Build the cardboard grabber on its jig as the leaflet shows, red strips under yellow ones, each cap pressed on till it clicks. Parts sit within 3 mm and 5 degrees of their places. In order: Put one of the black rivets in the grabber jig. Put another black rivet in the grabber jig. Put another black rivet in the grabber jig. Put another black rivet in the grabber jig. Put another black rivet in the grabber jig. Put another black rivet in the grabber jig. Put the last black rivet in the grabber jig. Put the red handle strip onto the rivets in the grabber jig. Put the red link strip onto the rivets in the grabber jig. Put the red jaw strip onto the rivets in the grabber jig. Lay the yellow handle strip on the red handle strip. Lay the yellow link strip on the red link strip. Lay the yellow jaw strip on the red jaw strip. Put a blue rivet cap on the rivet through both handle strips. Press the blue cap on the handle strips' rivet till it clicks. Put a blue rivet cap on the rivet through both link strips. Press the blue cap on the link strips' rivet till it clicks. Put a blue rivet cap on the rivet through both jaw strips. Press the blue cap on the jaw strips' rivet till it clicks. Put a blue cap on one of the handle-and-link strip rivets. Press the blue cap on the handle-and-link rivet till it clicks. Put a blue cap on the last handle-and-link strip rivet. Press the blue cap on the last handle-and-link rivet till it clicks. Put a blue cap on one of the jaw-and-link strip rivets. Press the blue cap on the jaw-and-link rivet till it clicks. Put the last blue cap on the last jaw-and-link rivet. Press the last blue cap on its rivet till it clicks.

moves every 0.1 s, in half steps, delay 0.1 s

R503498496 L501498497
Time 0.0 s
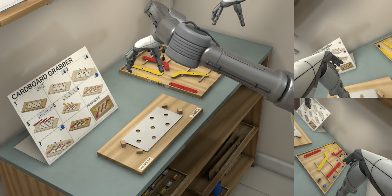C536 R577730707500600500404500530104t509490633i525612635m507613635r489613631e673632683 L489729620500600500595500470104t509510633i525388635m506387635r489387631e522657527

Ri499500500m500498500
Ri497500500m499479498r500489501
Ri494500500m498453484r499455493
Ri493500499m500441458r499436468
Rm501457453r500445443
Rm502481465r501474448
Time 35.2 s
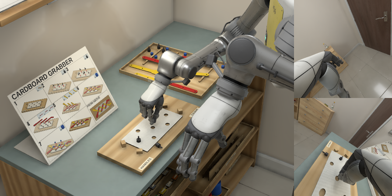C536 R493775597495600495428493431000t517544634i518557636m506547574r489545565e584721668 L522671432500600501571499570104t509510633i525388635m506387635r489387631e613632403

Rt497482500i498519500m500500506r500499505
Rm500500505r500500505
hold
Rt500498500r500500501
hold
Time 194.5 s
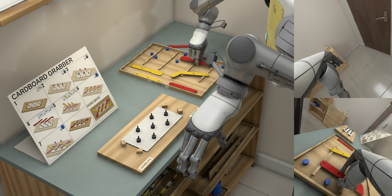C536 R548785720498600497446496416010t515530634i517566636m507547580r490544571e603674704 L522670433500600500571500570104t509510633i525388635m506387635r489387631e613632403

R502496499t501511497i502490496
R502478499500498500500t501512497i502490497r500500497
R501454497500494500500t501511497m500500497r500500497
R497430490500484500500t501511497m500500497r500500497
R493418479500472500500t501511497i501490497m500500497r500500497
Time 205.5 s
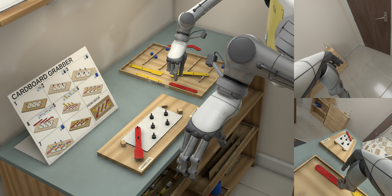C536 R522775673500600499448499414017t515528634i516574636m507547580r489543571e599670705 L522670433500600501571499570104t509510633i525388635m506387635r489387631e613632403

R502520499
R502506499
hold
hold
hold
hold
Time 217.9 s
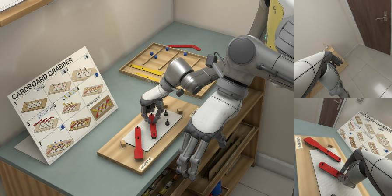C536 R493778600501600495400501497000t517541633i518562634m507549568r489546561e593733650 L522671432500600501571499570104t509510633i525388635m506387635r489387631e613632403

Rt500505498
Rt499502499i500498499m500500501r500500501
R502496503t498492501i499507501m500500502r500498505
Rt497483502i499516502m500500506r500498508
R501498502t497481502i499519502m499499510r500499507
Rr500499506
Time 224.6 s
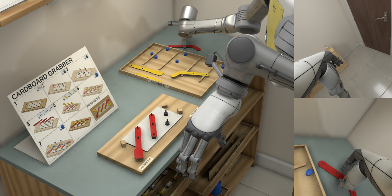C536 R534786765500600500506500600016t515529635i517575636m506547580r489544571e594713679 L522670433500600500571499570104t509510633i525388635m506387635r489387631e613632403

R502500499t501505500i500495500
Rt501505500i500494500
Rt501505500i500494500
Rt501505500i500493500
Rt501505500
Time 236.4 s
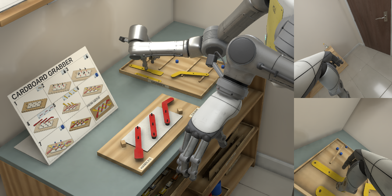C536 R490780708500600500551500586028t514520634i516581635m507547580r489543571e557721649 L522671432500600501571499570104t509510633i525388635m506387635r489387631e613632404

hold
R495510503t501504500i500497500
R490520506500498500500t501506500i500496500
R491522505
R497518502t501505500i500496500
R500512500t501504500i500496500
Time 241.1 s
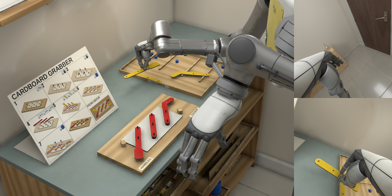C536 R484765676499600499440500580000t517541633i518562634m507549568r489547561e587729656 L522671432500600501571499570104t509510633i525388635m506387635r489387631e613632404

R496498452498462501500
R496498452498462501500e514490522
R497500454498460501500
R497500454498460501500
R496498452498462501500
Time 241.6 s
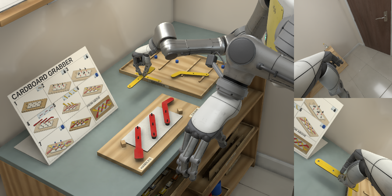C536 R483765664499600498416500555000t517541633i518562634m507549568r489547561e591727661 L522671432500600501571499570104t509510633i525388635m506387635r489387631e613632403

R496498452498462501500
R496500452498462501500
R497498454498460501500
R497498454497460499500
R497498454496462500500
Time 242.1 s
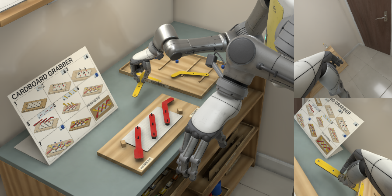C536 R481765651500600498403500523000t517541633i518562634m507549568r489547561e592724665 L522671432500600501571499570104t509510633i525388635m506387635r489387631e613632403

R497498454498462501500
R497498454498462501500
R494498453497462499500
R496500452497460499500
R497498454498460501500
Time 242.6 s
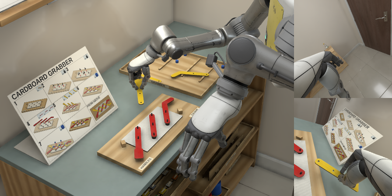C536 R480765638501600497401501489000t517541633i518562634m507549568r489547561e588720671 L522671432500600501571499570104t509510633i525388635m506387635r489387631e613632403

R496498452498462501500
R496498452497462499500
R496498452497462499500
R494498453497460499500
R495498455499462498500
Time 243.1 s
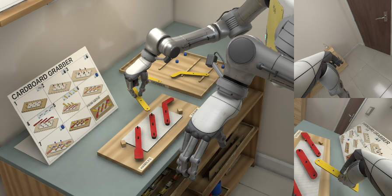C536 R478765625502600497410500455000t517541633i518562634m507549568r489547561e580715675 L522671432500600501571499570104t509510633i525388635m506387635r489387631e613632404

R495498455499462498500
R496498452498462501500
R496496452498460501500
R496496452497460499500
R496498452499462498500
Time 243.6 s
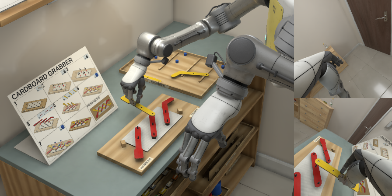C536 R477765613503600497431500427000t517541633i518562634m507549568r489547561e569709676 L522671432500600501571499570104t509510633i525388635m506387635r489387631e613632404

R496498452499462498500
R496498452500462500500
R496496452498462501500
R498498451497460499500
R496498452499460498500
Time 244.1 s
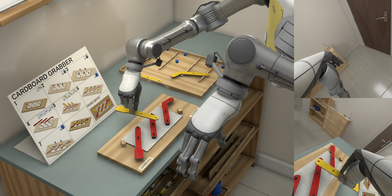C536 R475765600504600498460500408000t517541633i518562634m507549568r489547561e556705672 L522671432500600501571499570104t509510633i525388635m506387635r489387631e613632404

R496496452500462500500
R496498452500462500500
R496498452499462498500
R496500452499462498500
R496502452500462500500
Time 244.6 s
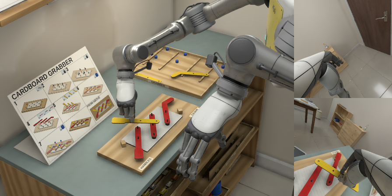C536 R474765587506600500494500400000t517541633i518562634m507549568r489547561e542702662 L522671432500600501571499570104t509510633i525388635m506387635r489387631e614632404

R497506454500462500500
R498512455500462500500
R498520463500470500500
R500526475502484499500
R500522488
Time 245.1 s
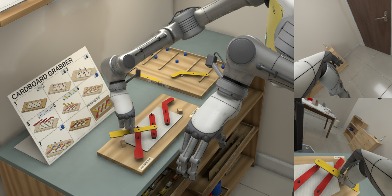C536 R473769575506600502524500403000t517541633i518562634m507549568r489547561e531700648 L522671432500600501571499570104t509510633i525388635m506387635r489387631e614632404

hold
hold
hold
R503500501
hold
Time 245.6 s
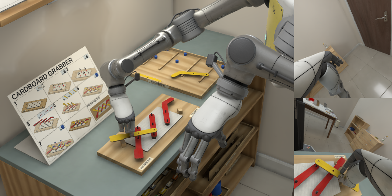C536 R473771575506600502525501403000t517541633i518562634m507549568r489547561e530701645 L522670432500600501571499570104t509510633i525388635m506387635r489387631e614632404

hold
hold
R503498501
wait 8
R502498503
R502496503
hold
hold
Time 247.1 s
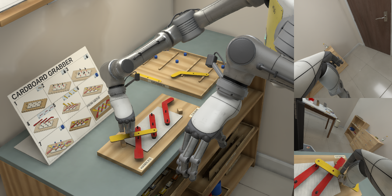C536 R473771574506600502525501403000t517541633i518562634m507549568r489547561e530701645 L522671432500600501571499570104t509510633i525388635m506387635r489387631e614632404

hold
R502502503498496501500
R502504503496494500500
R500504504494494501500
R500504504496494500500
R502506503
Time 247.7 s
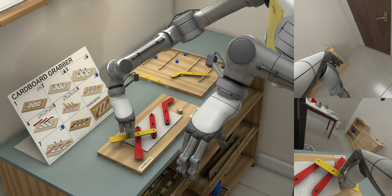C536 R472772575505600500528498404000t517541633i518562634m507549568r489547561e530701645 L522671432500600501571499570104t509510633i525388635m506387635r489387631e614632404

R503506501
R503506501
R503506501
R501508502
R501510502
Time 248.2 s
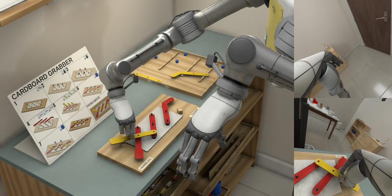C536 R472774575506600499529498404000t517541633i518562634m507549568r489547561e530702644 L522671432500600501571499570104t509510633i525388635m506387635r489387631e614632404

R501510502
R504510503
hold
hold
hold
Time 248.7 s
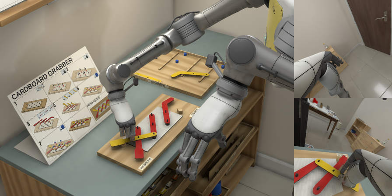C536 R472777575506600499529498404000t517541633i518562634m507549568r489547561e530703642 L522671432500600501571499570104t509510633i525388635m506387635r489387631e614632404

Rt500506498i501495498m500500501
Rt499498500i500501500m500499505r500498504
R503496501t498490501i499509501m500498509r500497508
Rt498487501i499511501m500499510r500499508
Ri499510501r500499506
R502496499498500501500m500499503r500499504
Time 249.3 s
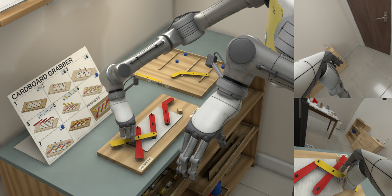C536 R472776575506600499529498404011t515531634i517571635m507547577r489544568e530702642 L522671432500600501571499570104t509510633i525388635m506387635r489387631e614632404

R502490499i499501500m499500502
R503482501
R503468501
R504456507
R509452532500504500500e505480543
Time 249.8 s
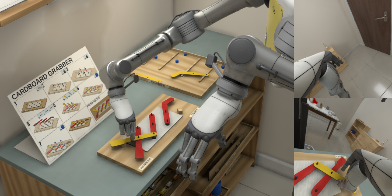C536 R472772574505600499529497404016t515528634i516573635m506547580r489543571e530702644 L522671432500600501571499570104t509510633i525388635m506387635r489387631e614632404

R513458564500510500500e519480567
R517474593500516500500
R522488609500522500500
R523496615500524500500
R523500615500524500500
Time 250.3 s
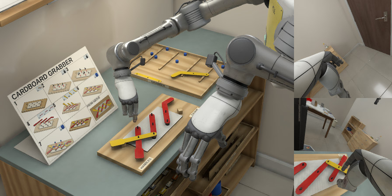C536 R476765594504600499517498401016t515528634i516573635m506547580r489543571e537698661 L522670432500600501571499570104t509510633i525388635m506387635r489387631e613633404

R523500615500524500500
R522500614501524502500
R520500615501524502500
R520500615501524502500
R520500615500524500500
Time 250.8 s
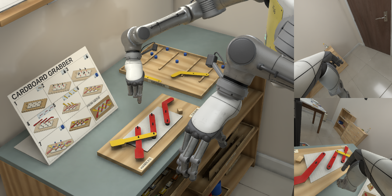C536 R481765624503600498495498400016t515528634i516573635m506547580r489543571e554695680 L522671432500600501571499570104t509510633i525388635m506387635r489387631e614633404

R522500614500524500500e553472546
R522500614501524502500
R520498615503524501500
R522500614503524501500
R522500614501524502500
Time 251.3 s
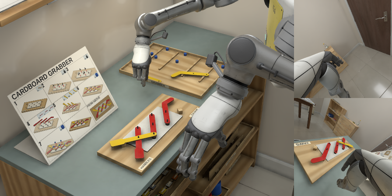C536 R486765653502600499474499404016t515528634i516573635m506547580r489543571e569688692 L522670433500600501571499570104t509510633i525388635m506387635r489387631e613632404

R520500615501524502500
R519502613501524502500
R519516604503524501500
R517536589503522501500
R512552562502520499500e500516491
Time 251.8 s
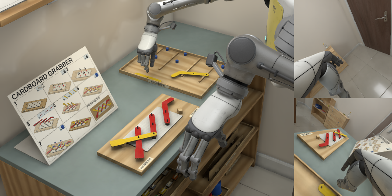C536 R491767682500600499454499411016t515528634i516573635m506547580r489543571e579685697 L522670433500600501571499570104t509510633i525388635m506387635r489387631e613632404

R507560537503516501500
R502554515503510501500
R503540505
R502520499
hold
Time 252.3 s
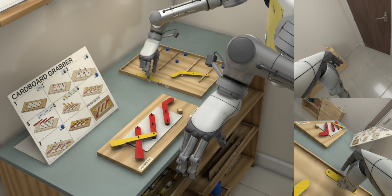C536 R492780689500600500445500416016t515528634i516573635m506547580r489543571e578690693 L522670433500600500571499570104t509510633i525388635m506387635r489387631e613632404

hold
R502498499
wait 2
R501498497
hold
R501498497
hold
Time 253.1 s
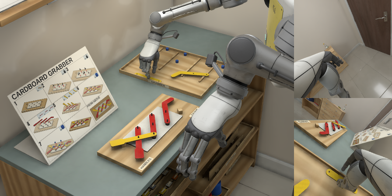C536 R492781689500600500445500416016t515528634i516573635m506547580r489543571e578691693 L522670433500600500571499570104t509510633i525388635m506387635r489387631e613632404

hold
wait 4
R503500496488500507500
R501500493478500514500
R501500490475500516500
R500500491475500516500
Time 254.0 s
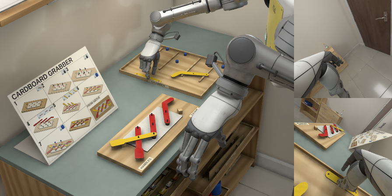C536 R491781687494599491445489417016t515528634i516573635m506547580r489543571e578693692 L522670433500600501571499570104t509510633i525388635m506387635r489387631e613632404

R501502490475500516500
R501504490476500515500
R501508493485500510500
R500512496
R502508499
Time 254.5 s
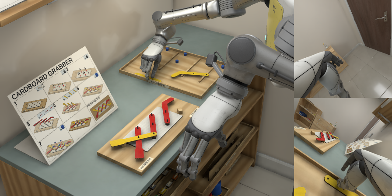C536 R491782685482595473448468421016t515528634i516573635m506547580r489543571e577699687 L522670433500600500571499570104t509510633i525388635m506387635r489387631e613632404

R503504501
R506502506
R508502510
R511502512
R511500512t499496501
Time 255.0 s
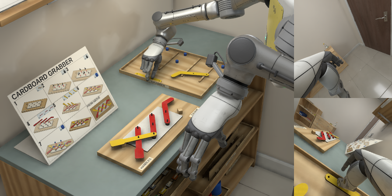C536 R491783686482595473448468421013t515531633i516573635m506547580r489543571e576700686 L522670432500600501571499570104t509510633i525388635m506387635r489387631e613632404

R512500514
R510500513t499494502
R510500513
R510500513t499493502
R512502514
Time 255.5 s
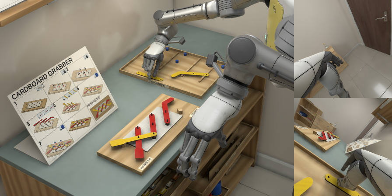C536 R493783689482595473448468421013t515531634i516573635m506547580r489543571e576700687 L522670432500600501571499570104t509510633i525388635m506387635r489387631e613632403

R511502512t499492501
R509498509
R505490504t499491501
R503482501
R503476501502500499500t500498500
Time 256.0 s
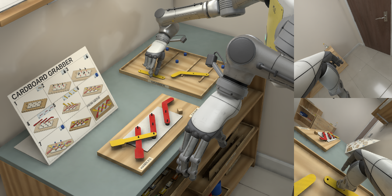C536 R495782691483595473448468421020t514524635i516573635m506547580r489543571e577699688 L522670433500600500571499570104t509510633i525388635m506387635r489387631e613632404

R502482503511500491500t501504499e511474519
R501490506522500486500t501505499
R500496509529500482500
R502498508529500482500
R501502511524500485500t500501500
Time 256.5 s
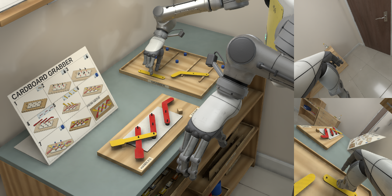C536 R495779693493599489446487417017t515527634i516573635m506547580r489543571e580693692 L522670433500600500571499570104t509510633i525388635m506387635r489387631e613632404

R502506512517500490500
R502504508510500494500
R502500503
R503498501
hold
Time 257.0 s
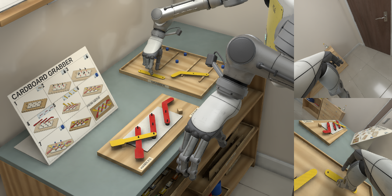C536 R495781696500600499445500416016t515528634i516573635m506547580r489543571e579690694 L522670433500600500571499570104t509510633i525388635m506387635r489387631e613632404

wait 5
R509508500500496500500i500501500
R516518500500494500500
R513522499
R506518499
R502512499
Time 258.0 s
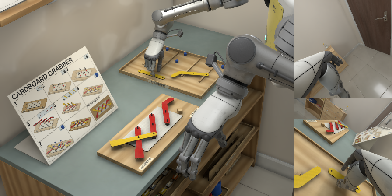C536 R497783696500600499447499415017t515528634i516574635m506547580r489543571e579692693 L522670433500600500571499570104t509510633i525388635m506387635r489387631e613632404

R503506501
R502502499
hold
Ri500499500
hold
Rt501502500i500498500
Rt501505500i500495500
hold
